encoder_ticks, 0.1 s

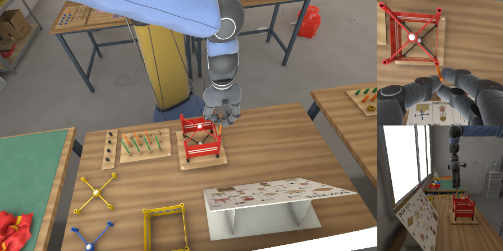R joints 96 38 -112 98 -67 6 85, 779 -199 308, -3 10 -99, 42 90 8, 0, tips 0 -9 176, 15 10 178, -15 5 177. Torso joints 883. Base. Camera 1109 -499 869, -53 27 -80, 53 85 -7
3141,2479,774,3165,1284,2118,3015,0,0,-9,176,15,10,178,-15,5,177,883,0,0,2048

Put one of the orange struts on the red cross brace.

3139,2478,774,3162,1286,2117,3013,1,0,-6,175,15,7,176,-15,4,177,883,0,0,2048
